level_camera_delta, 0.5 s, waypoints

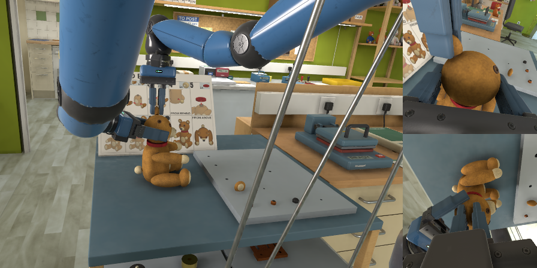R -110 218 864, 3 99 -17, 97 1 25, 13. L -102 266 823, 83 29 48, 50 0 -87, 81. Base. Camera 417, 2 31 95, 100 -8 0

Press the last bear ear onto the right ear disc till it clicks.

R500501502499500500515 L499499502500499500490 B500500500
